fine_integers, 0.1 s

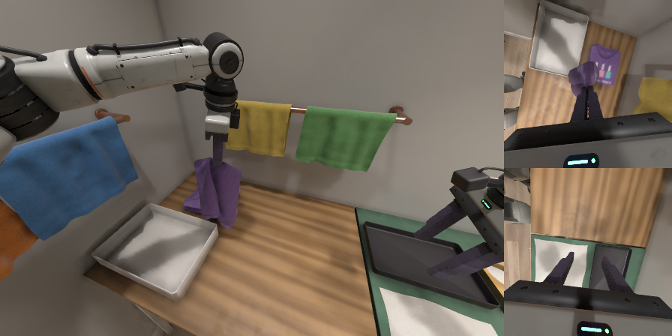R 407 -317 1013, 10 7 -99, 98 -17 9, 69. L 541 184 1097, 14 20 -97, 96 21 18, 4. Base. Head 10 35. Camera 157 16 1358, 81 14 -57, 18 -98 0
40679,-31672,101333,23838,20143,1879,6854,54147,18376,109706,-19269,-24302,-3887,355,0,0,0,1768,6109

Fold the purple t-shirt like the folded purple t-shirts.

40667,-31657,101344,23856,20120,1879,6854,55221,19671,109700,-17875,-25484,-4203,0,1,-5,-5,1791,6101
